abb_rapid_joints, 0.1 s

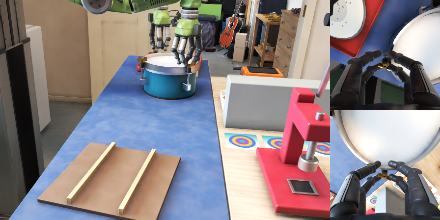R joints -11 28 30 47 131 133 98, 617 -92 146, 0 0 -100, 72 70 0, 15, tips 18 -16 147, 18 15 147, -18 17 147, -18 -17 147. L joints -13 -16 84 35 134 128 -96, 503 103 146, 1 1 -100, 44 -90 0, 16, tips 18 16 147, 18 -16 146, -18 -17 147, -18 17 147. Torso joints 833. Base. Camera 625 -1258 459, -6 92 -40, 100 8 4
T_ROB_R: MoveAbsJ [-11.2,27.9,30.5,47.1,130.5,133.4,97.7], vmax, fine, tool0;
T_ROB_R: g_MoveTo 15.1;
T_ROB_R: Set_thumb [18.4,-15.9,146.8];
T_ROB_R: Set_index [18.4,15.2,146.6];
T_ROB_R: Set_middle [-18.4,16.6,146.7];
T_ROB_R: Set_ring [-18.4,-17.2,146.9];
T_ROB_L: MoveAbsJ [-13.1,-16.3,84.3,34.5,133.9,127.7,-96.2], vmax, fine, tool0;
T_ROB_L: g_MoveTo 15.6;
T_ROB_L: Set_thumb [18.4,15.9,146.7];
T_ROB_L: Set_index [18.4,-15.6,146.3];
T_ROB_L: Set_middle [-18.4,-17.3,147.0];
T_ROB_L: Set_ring [-18.4,16.6,146.8];
Set_torso [833.1];
Set_base [0.0,0.0,0.0];

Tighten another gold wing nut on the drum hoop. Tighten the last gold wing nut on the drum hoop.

T_ROB_R: MoveAbsJ [-11.2,27.6,30.4,47.6,130.6,133.5,98.8], vmax, fine, tool0;
T_ROB_R: g_MoveTo 15.5;
T_ROB_R: Set_index [18.4,16.2,146.1];
T_ROB_R: Set_middle [-18.4,7.4,143.7];
T_ROB_R: Set_ring [-18.4,-4.6,142.9];
T_ROB_L: MoveAbsJ [-13.2,-16.4,84.4,34.4,134.0,127.7,-97.4], vmax, fine, tool0;
T_ROB_L: g_MoveTo 15.1;
T_ROB_L: Set_index [18.4,-15.2,146.4];
T_ROB_L: Set_middle [-18.4,-6.1,142.9];
T_ROB_L: Set_ring [-18.4,5.8,142.9];
